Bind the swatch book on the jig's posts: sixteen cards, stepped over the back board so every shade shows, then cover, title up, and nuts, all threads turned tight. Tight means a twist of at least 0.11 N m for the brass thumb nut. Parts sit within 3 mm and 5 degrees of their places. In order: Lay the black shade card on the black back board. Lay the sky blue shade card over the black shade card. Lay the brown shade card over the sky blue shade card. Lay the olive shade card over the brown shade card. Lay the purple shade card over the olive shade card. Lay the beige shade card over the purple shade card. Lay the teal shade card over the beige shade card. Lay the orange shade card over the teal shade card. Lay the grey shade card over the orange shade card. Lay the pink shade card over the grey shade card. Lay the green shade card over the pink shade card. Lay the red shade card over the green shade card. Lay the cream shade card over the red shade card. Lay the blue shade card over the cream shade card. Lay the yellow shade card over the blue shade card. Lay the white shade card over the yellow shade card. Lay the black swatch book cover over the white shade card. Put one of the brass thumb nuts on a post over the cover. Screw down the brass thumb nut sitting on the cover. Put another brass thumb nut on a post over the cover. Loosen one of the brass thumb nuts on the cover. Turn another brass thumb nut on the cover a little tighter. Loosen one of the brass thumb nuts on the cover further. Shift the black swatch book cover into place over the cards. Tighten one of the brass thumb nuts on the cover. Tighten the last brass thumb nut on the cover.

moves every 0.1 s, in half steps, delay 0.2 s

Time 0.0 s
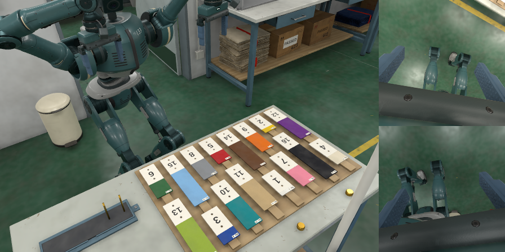C540 R426620474499600500429499430110e354587473 L519621514500600501429500430110e506581587

hold
L501502507
L501508516
L504514533
L507522552
L510530573
L512538592e539528596
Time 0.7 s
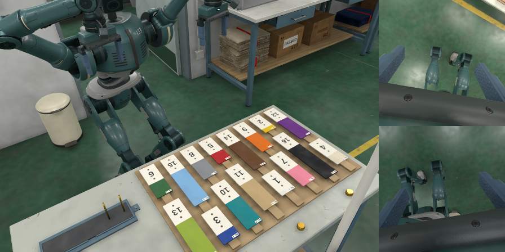C540 R426620473499600500429499430110e354587473 L520623519500600501429500430110e508581591

L514542608
L516548616e539558615
L509548621e532568616
L501546624e528586615
L494542625
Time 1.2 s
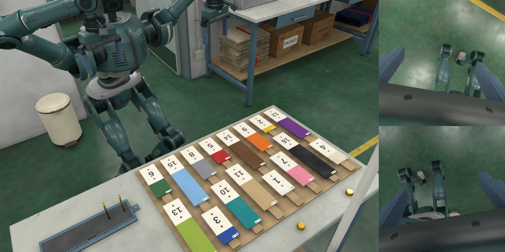C540 R426620473499600500429500430110e354587473 L523635550499600500428500430110e519594624

L492542626
L491538619e497610591
L491536608503498499500e490608577
L494530588e481580560
L494518555e480540537
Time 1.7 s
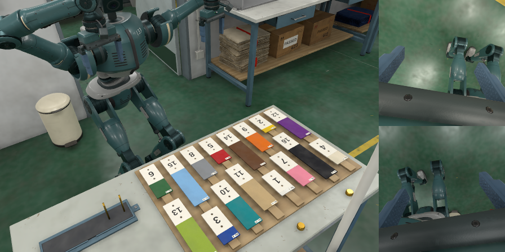C540 R426620474500600500429500430110e354587473 L521645579500600499428499430110e520616646

L497508525e487512518
hold
hold
hold
B503501502
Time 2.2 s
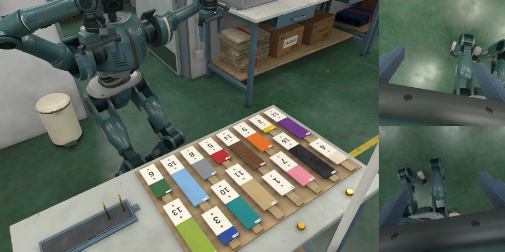C540 R426620473499600500429499430110e354587473 L520648588500600500429500430110e516627656

B510503505
B521506511
B532509516
B541512521
B549515526
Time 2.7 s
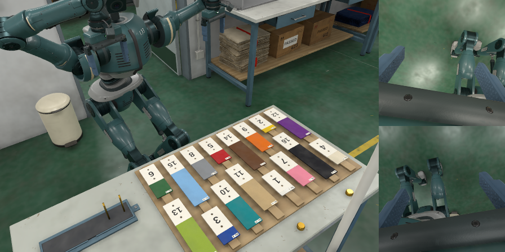C540 R436620470500600500431499428110e364587467 L526648588500600501431501428110e521627654

B555517529
B560518532
B564519533
B566520535
B565520534
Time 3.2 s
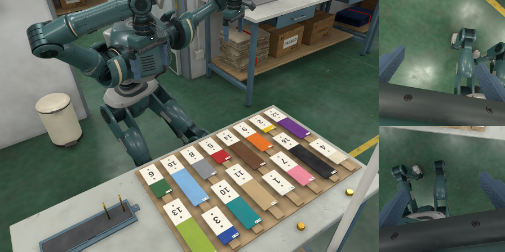C540 R470620460500600500438499422110e394587453 L549648586500600501438501421110e535627652

B562519533
B559518531
B553516528
B546514525
B538512521
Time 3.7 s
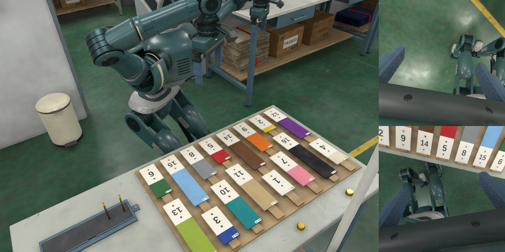C540 R515620453499600500448499415110e442587436 L578648587500600501448500414110e556627651

B529509515
B519505509
hold
L497498500
hold
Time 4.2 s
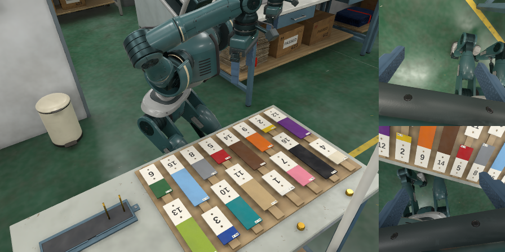C540 R537620451499600500453499412110e468587429 L592649589499600501453500412110e568627652

hold
hold
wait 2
E493503
E472512
E446523
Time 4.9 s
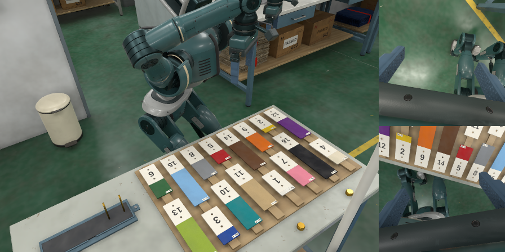C540 R536620451500600500453499412110e468587429 L591648589500600501453500412110e568627652

E428531
E433529
E455519
hold
hold
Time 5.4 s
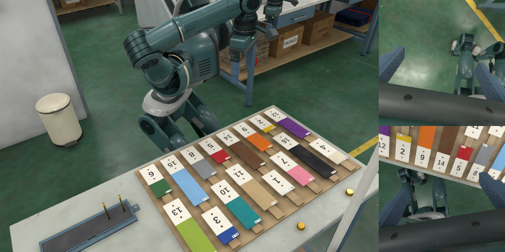C540 R536620451500600500453499412110e468587429 L591648589500600501453500412110e568627652

hold
hold
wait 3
R504502500
R512508497500504500500
R523516493497506501500e522506494
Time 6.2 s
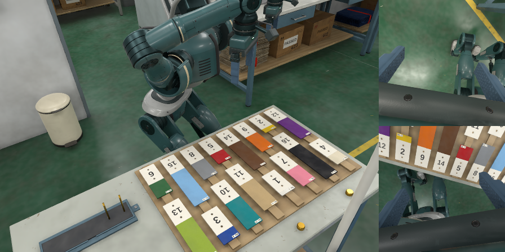C540 R536620451500600500453499412110e469587429 L591648589500600501453500412110e568627652

R533524488496508500500e533512488
R542532488496510500500e542514488
R551540488496514500500e549518487
R558550486496516500500e557526485
R565560485496516498500e562534483
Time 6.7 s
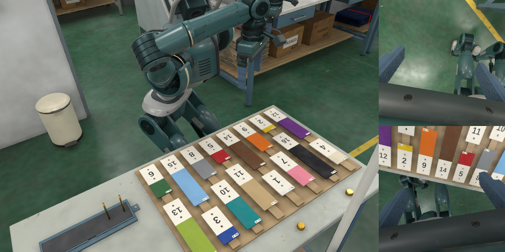C540 R543625449499600497448497415110e475589427 L591648589500600501453500412110e568627652

R568568488498516499500e564540484
R569576491498518499500e566548483
R569582493499518497500e565556485
R564588498499518497500e560562487
R560590502501520498500e557566490
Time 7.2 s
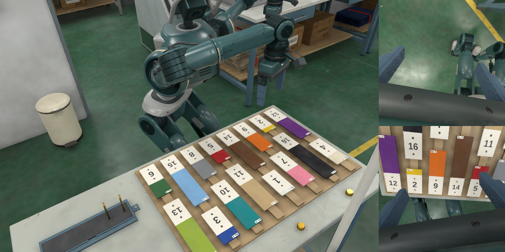C540 R561641446498600495435495424110e492598423 L591648589500600501453500412110e568627652

R555592504502520496500e552572490
R550592506503518497500e544572493
R541588507503516497500e538568497
R533580510503516497500e531564498
R526568509503514497500e524556500
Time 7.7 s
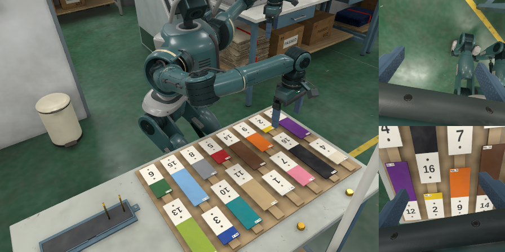C540 R576665446499600496423497436110e507616421 L591648589500600501453500412110e568627652

R520558509503512499500e519548502
R514548508503510499500e513540501
R508532506503508499500e508526501
R505516504
hold
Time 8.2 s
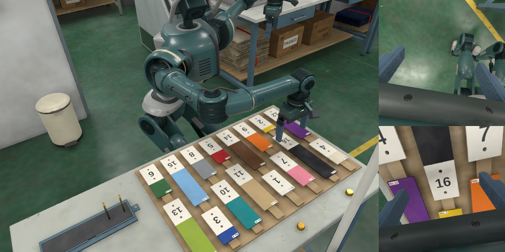C540 R584683449500600500415500447110e514631421 L591648589500600501453500412110e568627652

R500500500
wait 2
R500500500
R500500500500500500460
R500508500500500500460
R500518500500500500460
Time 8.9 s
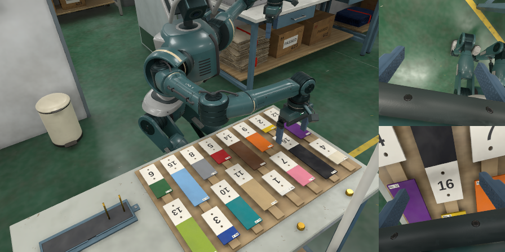C540 R584684449500600500415500448110e514632421 L591648589500600501453500412110e568627652

R498526499
R498532499
R500524500
hold
hold
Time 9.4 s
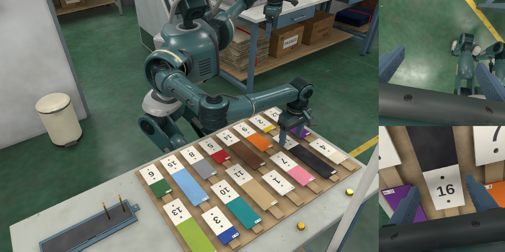C540 R584691449500600500415500448067e514634421 L591648589500600501453500412110e568627652

R494502504500498500500
R490506507
R491508505
R496508505
R499508502
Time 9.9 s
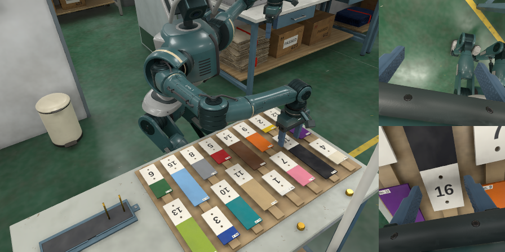C540 R583692450500600500415500447067e513635420 L591648589500600501453500412110e568627652

R500508500
R500506500
R500504500500500500460
R500502500500500500460
R500502500500500500460
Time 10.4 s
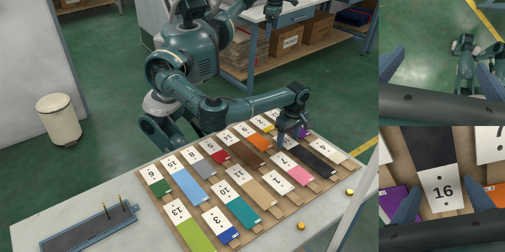C540 R582693450500600500415500447067e513636420 L591648589500600501453500412110e568627652

hold
hold
hold
R500500500500500500460
R500500500500500500460
R500500500500500500490
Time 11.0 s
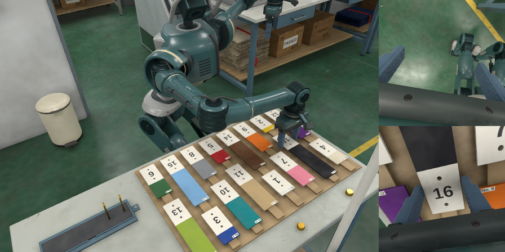C540 R582694450500600500415500447055e513636420 L591648589500600501453500412110e568627652

R500500500500500500490
R500500500500500500490
hold
R500498500
R500488500
R500474500500502500500
R496454498500508500500
R491438496500514500500
R472422490500520500500
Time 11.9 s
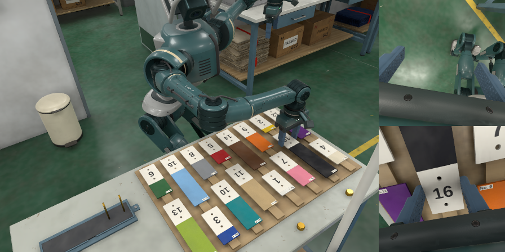C540 R582690450500600500415500448055e513634420 L591648589500600501453500412110e568627652

R449414482500526500500
R422424473500530500500
R400442465499532502500
R385464458501534503500
R377480457502534501500
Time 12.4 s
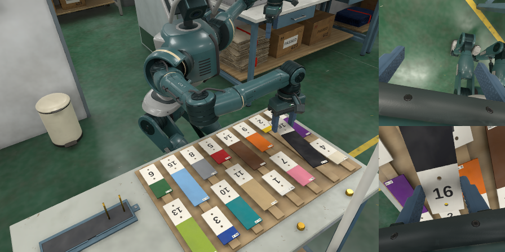C540 R569670446501600500405501468055e498626414 L591648589500600501453500412110e568627652

R375492456502534501500e369508480
R375498456499534502500
R376502459501534503500
R375502456501534503500
R375500456499534502500
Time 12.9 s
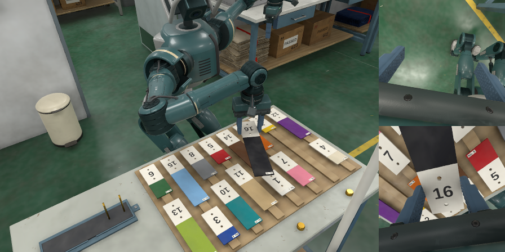C540 R537667434501600500400501499055e464630410 L591648589500600501453500412110e568627652

R373500455499534502500
R375500456499532502500
R375500456501532503500
R375500456501534503500
R375500456499534502500e402522579
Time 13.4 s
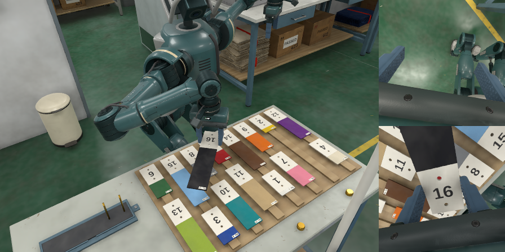C540 R507667424501600500403501526055e436638418 L591648589500600501453500412110e568627652

R373500455499534502500e406496590
R371500457498534504500e411468599
R373500456498534504500e427446603
R373498456498534504500e440430603
R377496457497532501500e460428592
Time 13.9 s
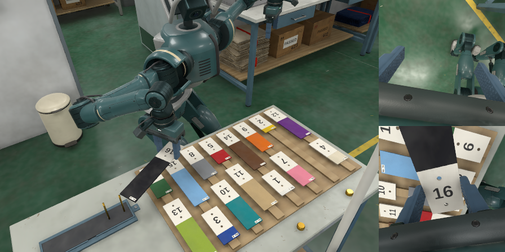C540 R471667412500600501418500557055e407638446 L591648589500600501453500412110e568627652

R379498458497532501500e472456573
R390502463497530501500
R403506466499526502500
R421508472499520502500
R437512479499516502500
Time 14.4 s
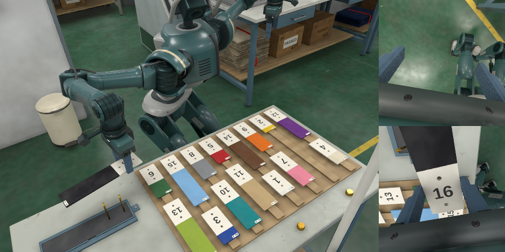C540 R441667401501600500438500578055e400628463 L591648589500600501453500412110e568627652

R458516486499510502500
R475516491
R489510495500502500500
hold
hold
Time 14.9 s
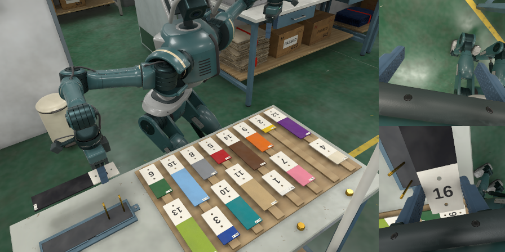C540 R428671396500600500446500584055e399628465 L591648589500600501453500412110e568627652

hold
R506502492
R512504477
R521508457
R528510440500502500500e522508440
R531512435
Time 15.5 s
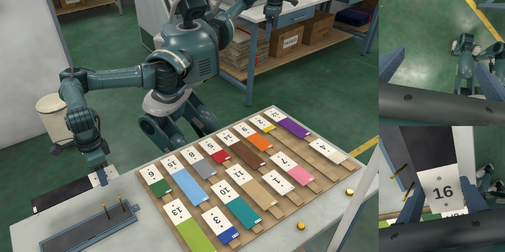C540 R429671394500600500447500584055e400628462 L591648589500600501453500412110e568627652

R531512439
R523510453
R516504468497502501500
R509502484
hold
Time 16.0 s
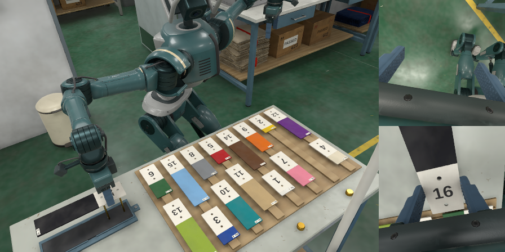C540 R437674378500600501447500585055e407629446 L591648589500600501453500412110e568627652

hold
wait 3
R498498499
hold
hold
hold
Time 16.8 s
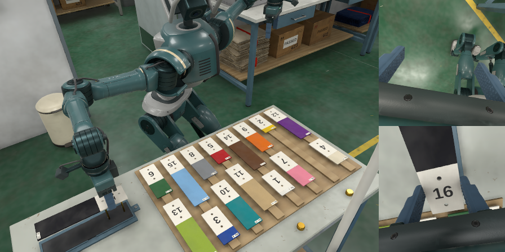C540 R438674377500600500448500585055e407629446 L591648589500600501453500412110e568627652

R499502502
R499506502
R499508502
R500510500
R500510500
R500512500
